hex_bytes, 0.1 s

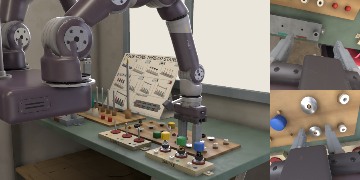R 173 356 1069, -1 100 0, 65 0 -76, 45. L -231 195 1446, 0 100 0, 64 0 -76, 94. Base. Camera 385, 0 17 99, 100 1 0

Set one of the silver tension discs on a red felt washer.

7F77FF8018007F97FFF26800800800800800800000800800800
